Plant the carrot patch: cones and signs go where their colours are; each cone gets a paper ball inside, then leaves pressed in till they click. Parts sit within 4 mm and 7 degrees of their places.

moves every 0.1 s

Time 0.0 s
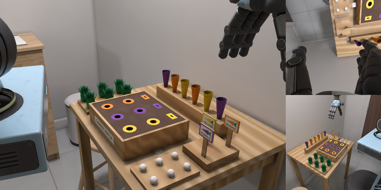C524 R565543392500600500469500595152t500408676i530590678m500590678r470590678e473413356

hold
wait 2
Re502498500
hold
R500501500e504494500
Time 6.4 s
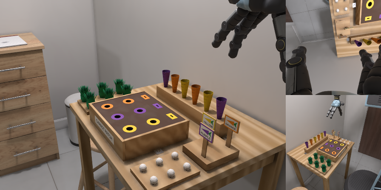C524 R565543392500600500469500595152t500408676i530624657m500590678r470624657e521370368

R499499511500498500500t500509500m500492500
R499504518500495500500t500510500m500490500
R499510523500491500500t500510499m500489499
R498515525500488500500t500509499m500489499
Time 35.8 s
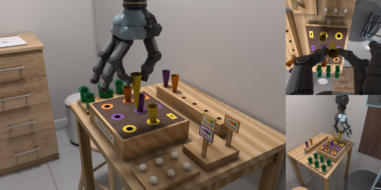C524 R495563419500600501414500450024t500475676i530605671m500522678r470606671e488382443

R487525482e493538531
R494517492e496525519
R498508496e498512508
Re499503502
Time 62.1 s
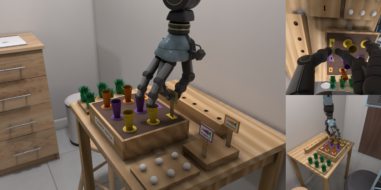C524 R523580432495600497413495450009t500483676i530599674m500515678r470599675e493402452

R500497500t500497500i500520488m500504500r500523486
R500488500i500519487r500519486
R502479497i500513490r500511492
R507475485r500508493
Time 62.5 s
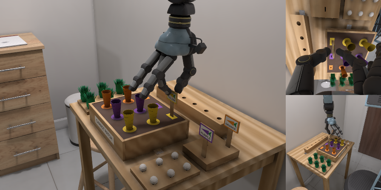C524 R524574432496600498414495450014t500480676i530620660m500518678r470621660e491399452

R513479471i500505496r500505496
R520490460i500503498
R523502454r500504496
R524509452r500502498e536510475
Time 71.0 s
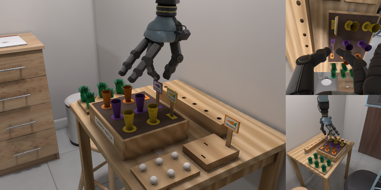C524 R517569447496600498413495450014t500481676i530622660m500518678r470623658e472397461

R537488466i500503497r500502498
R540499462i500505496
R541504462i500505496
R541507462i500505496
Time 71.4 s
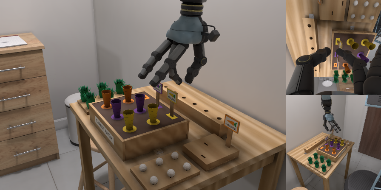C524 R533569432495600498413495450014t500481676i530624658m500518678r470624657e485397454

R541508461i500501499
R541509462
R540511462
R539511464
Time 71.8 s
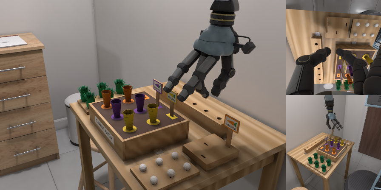C524 R550573417495600497413494450014t500481676i530625657m500518678r470624657e500403447

R536513466
R529511473
R521510480
R511505490
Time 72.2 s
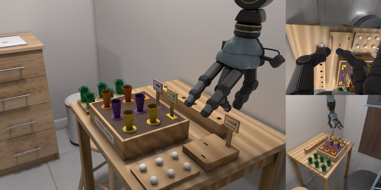C524 R561577407495600497413494450014t500481676i530625657m500518678r470624657e511410440

R504503496
hold
hold
R500507500
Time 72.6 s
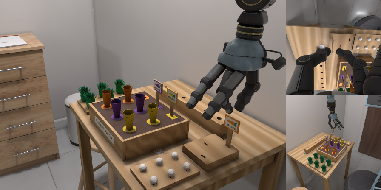C524 R561577406495600497413495450014t500481676i530625657m500518678r470624657e512411440

R500515500
R500522500
R500523500
R500518499
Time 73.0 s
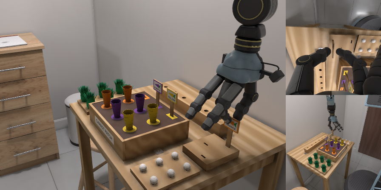C524 R561586407495600497413495450014t500481676i530625657m500518678r470624657e514417439

R500512499t500501500m500499500
R499507500t500505500m500496500
hold
Rm500496500
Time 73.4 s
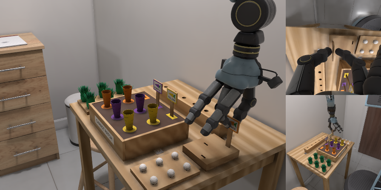C524 R561589407495600497413495450007t500484676i530625657m500515678r470624657e516420439

Rt500505500m500496500
Rt500505500m500496500
Rm500496500
Rt500501500m500499500
Rt500503498i500498501m500494497r500498502
Rt500506497i500494505m500488495r500496504
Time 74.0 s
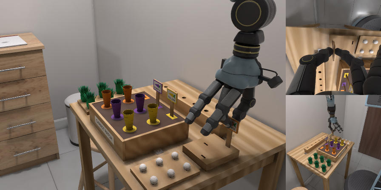C524 R561588406495600497413495450001t500488676i530624658m500512678r470624657e516420439

R500495500t500509496i500493506m500485493r500493506
R500485500i500492506m500487494r500492506
R500471500t500509496i500492506m500487494r500492506
R498458502i500492506r500492506
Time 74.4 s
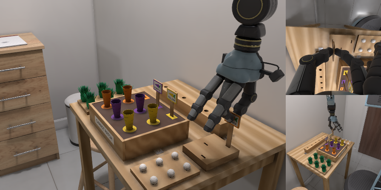C524 R561583406496600497413495450000t500488675i530615665m500510677r470616664e514415439

R496450505i500492505r500492505
R492447508i500492505r500492505
R487449514i500492505r500492505
R483451520i500492505r500492505
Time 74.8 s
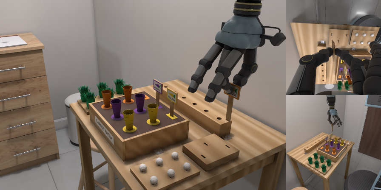C524 R558562410496600498413495450000t500488675i530606671m500510677r470607670e503398442

R478456525i500492505r500492505
R473461529r500491504
R469468532
R467474536
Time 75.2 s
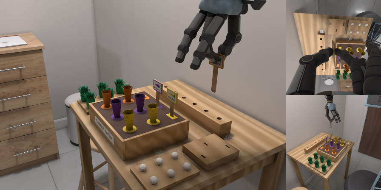C524 R548546421496600498413495450000t500488675i530599675m500510677r470596675e486385446

R465481538r500498501
R463487540499500500500
R463494540
R462500541
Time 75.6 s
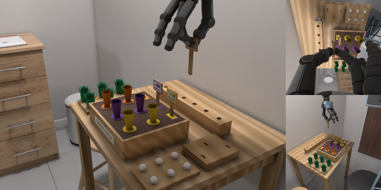C524 R533540436496600497413495450000t500488675i530598675m500510677r470595676e468379452

R463506540
R463511539
R464518538
R466525537
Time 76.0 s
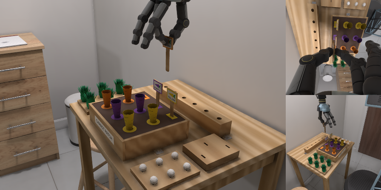C524 R518544452496600497413495450000t500488675i530598675m500510677r470595676e455381458

R469531533
R472537529
R476541524
R482543519
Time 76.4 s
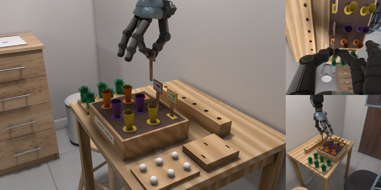C524 R507559465496600496413495450000t500489675i530598675m500510677r470594676e450391466

R488538512
R494528507e505522509
R497516503
R499507501
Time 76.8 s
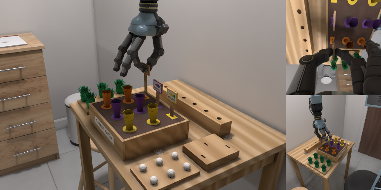C524 R503571468496600497413495450000t500489675i530598675m500510677r470594676e451401471

hold
hold
hold
hold
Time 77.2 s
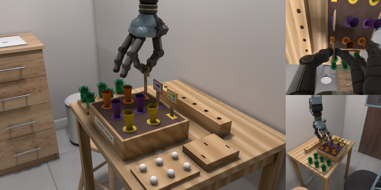C524 R503572469496600497413495450000t500489675i530598675m500510677r470594676e451401470

hold
R499503499
R499506500500500501500
R499505500
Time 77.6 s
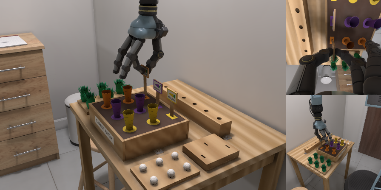C524 R503573469495600497413494450000t500489675i530598675m500510677r470594676e452402471

hold
hold
hold
hold
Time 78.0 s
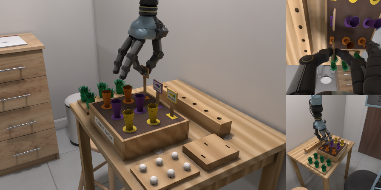C524 R503573469495600497413494450000t500489675i530598675m500510677r470594676e452402471

R500501500
R500503500
R500507500
R500509500
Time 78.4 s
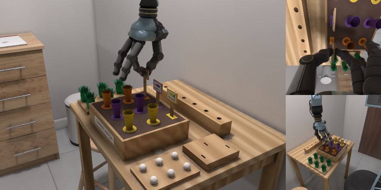C524 R503575469495600497413494450000t500489675i530598675m500510677r470594676e453403471

R500507500
hold
hold
hold
R500504499
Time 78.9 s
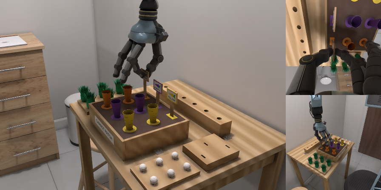C524 R503576469495600497413494450000t500489675i530598675m500510677r470594676e453405471

R500508499
R500509499
R501506500t500506497m500490496
R500504500t500502499m500497499
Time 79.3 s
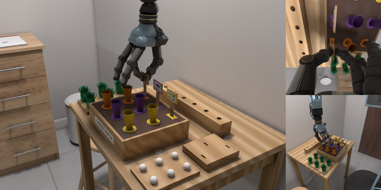C524 R503579469495600497413494450000t500488675i530598675m500511677r470594676e455407472

R500502499t500499500m500501500
R500501499
Rt500499500m500501500
Rt500499500
Rt500497500m500503500
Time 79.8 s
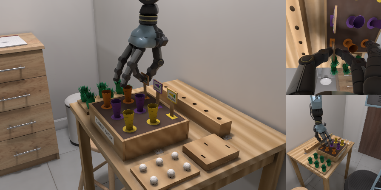C524 R503580469495600497413494450003t500487676i530598675m500513678r470594676e455408472

Rt500493500i500509495m500505500r500510495
R500500500i500515491r500517491
Ri500519487m500503500r500517491
Rt500498500i500517487r500516490
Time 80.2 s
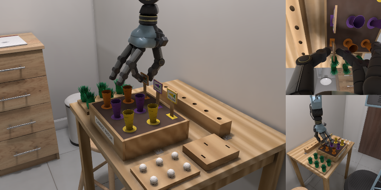C524 R503580469495600497413494450014t500481676i530613666m500517678r470610668e455408472

Ri500512490r500515489
R500499500i500508493
R500490500i500505496r500508494
R500479498t500498500m500502500
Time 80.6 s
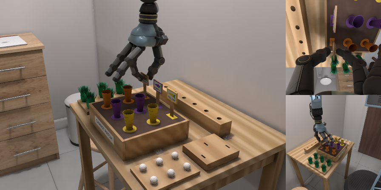C524 R503578469495600497413494450014t500480676i530624657m500517678r470624658e455407472

R501470488t500495500m500505500
R501468475501501500500t500494500m500506500
R502478459501502500500r500501499
R503491448500502499500t500497500
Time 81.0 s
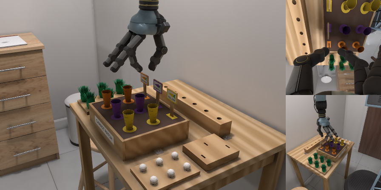C524 R503567457496600498413495452025t500475676i530625657m500523678r470623658e457395466

R502503443500503499500
R502508444500503500500m500501500r500502498e541497482
R502511443500503500500e535508489
R502513444500503500500e525517498
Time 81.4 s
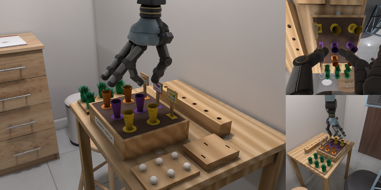C524 R504571434496600499411496455027t500474676i530625657m500524678r470623659e473393459

R502515444500503499500
R502517445500503499500
R503518445500503499500
R503518446500503499500
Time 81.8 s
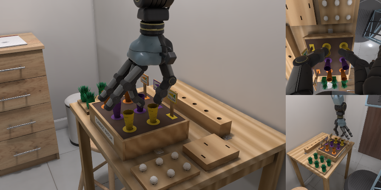C524 R505578412497600499409497459027t500474676i530625657m500524678r470623659e480405461

R502520446500503499500
R502521446500503498500r500503497e521553503
R502523447500503498500e523555500
R502524449500503499500e526555495
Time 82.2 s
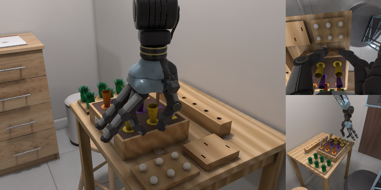C524 R506586391499600500407499463027t500474676i530625657m500524678r470623659e489425463

R502525451
R501525456500502499500
R501522467
R501517479500501499500
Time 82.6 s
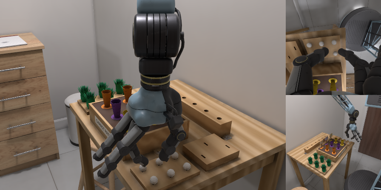C524 R507596375500600500406500465027t500474676i530625657m500524678r470622659e499445458

R500510490
hold
hold
hold
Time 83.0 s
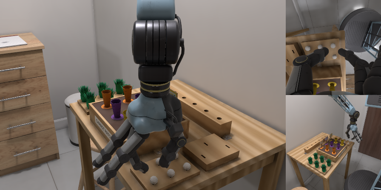C524 R507598374500600500406500466027t500474676i530625657m500524678r470622659e501449457

hold
R500507501
R499515502m500499500r500502498
R499520502r500503497
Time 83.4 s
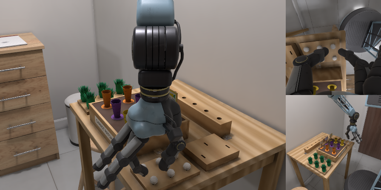C524 R507601374500600500406500466027t500474676i530625657m500524678r470622659e501452457

R500519501t500501500r500502498
R499515499t500502499i500499501m500497499r500502498
R500511500t500503499i500494505m500496499r500499500
R500506500t500502500i500501500m500498500r500503497
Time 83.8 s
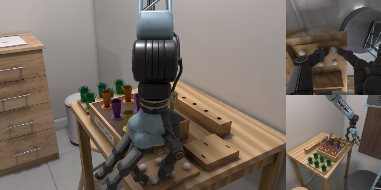C524 R507607374500600500406500466022t500476675i530622659m500521677r470619662e501457457

R500503500t500503501m500497501
Rt500503501m500497501
Rt500504500m500496500
Rt500505500m500495500
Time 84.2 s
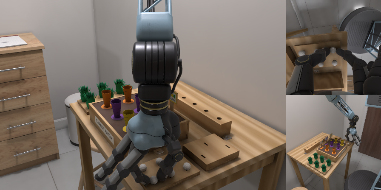C524 R507608374500600500406500466016t500479676i530625657m500518678r470620661e501458457

Rt500501500m500495500
Rt500501500i500499501m500497499
Rt500502499i500495505m500496498r500501499
Rt500505499i500493506m500494498r500499500
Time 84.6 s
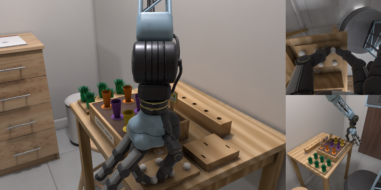C524 R507608374500600500406500466015t500479676i530623659m500517678r470619662e501458457

R500495500i500493506m500495498r500498501
R500485500i500495504r500499500
R498472505i500495504r500502499
R494461512
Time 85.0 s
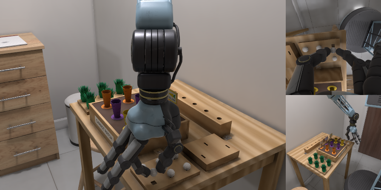C524 R506600376500600500406500466014t500480676i530616665m500517678r470614666e500453458

R490456522
R485459531
R482465539m500494498r500499500
R479471544
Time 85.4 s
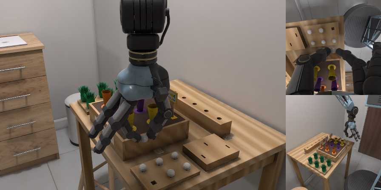C524 R500584389501600500406501466014t500480676i530614666m500517678r470616664e490431463

R478477547r500497502
R477482548r500495503
R477485550
R477487550
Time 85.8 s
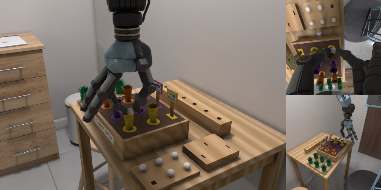C524 R491577408501600500406500466014t500480676i530614666m500517678r470611667e473413468

R476490551
R476492551e469469499
R476494551501500501500e473472498
R476496551
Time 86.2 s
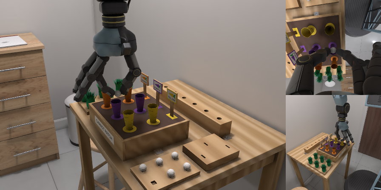C524 R481574429500600500406500466014t500480676i530614666m500517678r470610668e460400468

R476498550
R477500549
R480502541
R485504531
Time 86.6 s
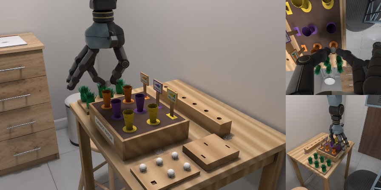C524 R472574447500600500406500466014t500480676i530614666m500517678r470610668e453393466

R491504519
hold
hold
hold
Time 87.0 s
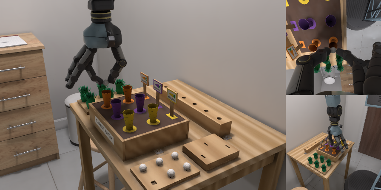C524 R471575450500600500406500466014t500480676i530614666m500517678r470610668e453393466

hold
hold
hold
R500507500
R500514501
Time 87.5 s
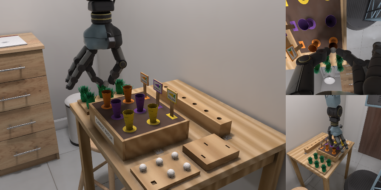C524 R471577450500600500406500466014t500480676i530614666m500517678r470610668e452394467

R500515501
R500511501t500503499m500496499
R500506500t500501500m500499500
R500503499t500499500m500501500
